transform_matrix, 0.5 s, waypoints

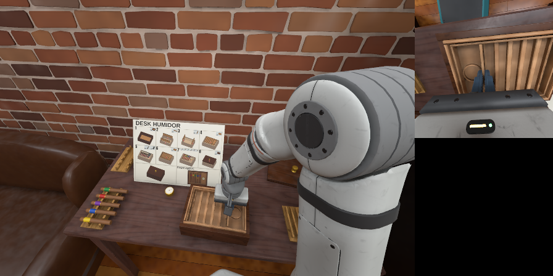R 356 196 75, 0 0 -100, -14 99 0, 4. Base. Camera 5 175 707, 74 22 -64, 29 -96 0
matrix: -0.991 -0.135 -0.002 0.356 -0.135 0.991 0.002 0.196 0.001 0.003 -1.000 0.075; gripper: 0.004
base: 0.000 0.000 0.000

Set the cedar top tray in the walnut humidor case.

matrix: -0.991 -0.135 -0.001 0.356 -0.135 0.991 0.002 0.196 0.001 0.003 -1.000 0.075; gripper: 0.014
